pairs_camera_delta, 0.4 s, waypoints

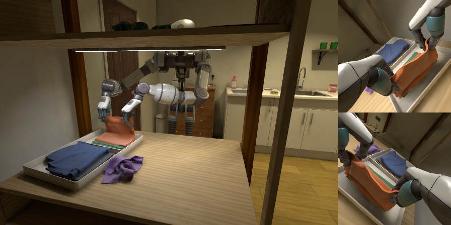R -449 55 1355, 1 95 30, -22 29 -93, 0, tips 24 50 154, 30 67 156, 8 60 155. L -267 75 1287, 1 95 30, 64 -24 73, 0, tips 21 -48 154, 28 -66 155, 7 -62 155. Base. Camera 1383, 0 -96 -27

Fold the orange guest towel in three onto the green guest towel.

R: position x=-6 y=+28 z=-6 rotation rx=+4.1 ry=+0.3 rz=-1.8 thumb thumb_x=+2 thumb_y=+35 thumb_z=-16 index index_x=-2 index_y=-24 index_z=-11 middle middle_x=-1 middle_y=-11 middle_z=-6 | L: position x=-5 y=+28 z=-5 rotation rx=+4.2 ry=+0.8 rz=-1.8 thumb thumb_x=+4 thumb_y=-36 thumb_z=-16 index index_x=+1 index_y=+23 index_z=-11 middle middle_x=-1 middle_y=+13 middle_z=-7 | base forward=+0 left=+0 turn_left=+0.0
